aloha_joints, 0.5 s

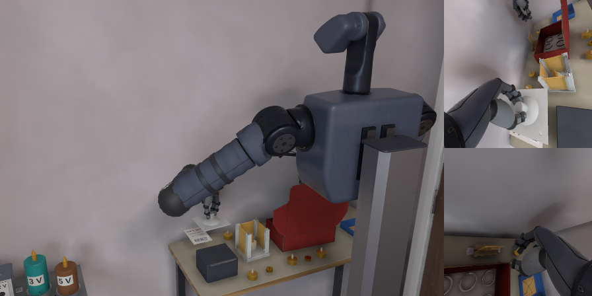R joints 27 13 -31 86 -7 -91 54, 576 -193 971, -12 -7 -99, 86 -51 -7, 16, tips 15 31 124, 24 63 125, 6 63 125, -10 40 65, -21 39 59. L joints 22 51 -40 95 71 -49 -30, 499 256 955, 0 0 -100, -64 77 0, 19, tips 15 -29 124, 23 -63 125, 6 -64 125, -10 -43 56, -22 -42 51. Torso joints 900. Camera -878 737 1721, 88 -34 -33, -36 -93 0
[0.380, 0.891, -0.697, 1.650, 1.234, -0.852, -0.524, 0.20, 0.015, -0.029, 0.124, 0.023, -0.063, 0.125, 0.006, -0.064, 0.125, -0.010, -0.043, 0.056, -0.022, -0.042, 0.051, 0.471, 0.219, -0.539, 1.508, -0.123, -1.585, 0.942, 0.17, 0.015, 0.031, 0.124, 0.024, 0.063, 0.125, 0.006, 0.063, 0.125, -0.010, 0.040, 0.065, -0.021, 0.039, 0.059, 0.900]

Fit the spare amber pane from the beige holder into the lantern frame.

[0.380, 0.892, -0.696, 1.651, 1.236, -0.852, -0.525, 0.05, 0.016, -0.040, 0.122, 0.022, -0.057, 0.123, 0.006, -0.060, 0.124, -0.010, -0.043, 0.056, -0.021, -0.041, 0.052, 0.500, 0.328, -0.608, 1.477, 0.150, -1.230, 0.451, 0.17, 0.015, 0.031, 0.125, 0.024, 0.062, 0.126, 0.006, 0.063, 0.125, -0.010, 0.040, 0.066, -0.021, 0.039, 0.060, 0.899]
